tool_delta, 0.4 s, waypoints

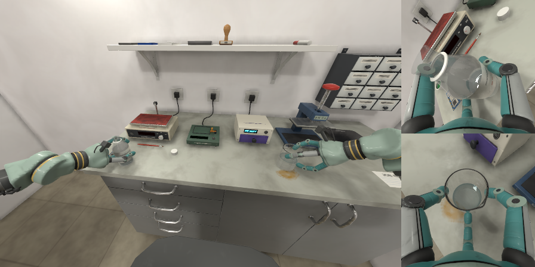R 387 384 397, -50 68 53, 87 37 34, 70, tips 0 -49 147, 37 22 147, -32 18 146. L -322 387 442, 48 40 78, 80 16 -57, 56, tips 0 32 150, 29 -18 148, -33 -24 148. Camera 449, 0 56 83, 100 0 0

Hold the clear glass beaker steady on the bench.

R500500500500500500498t500502500i498497500m498501501 L489495500501500500485t500485496i496505500m508510498
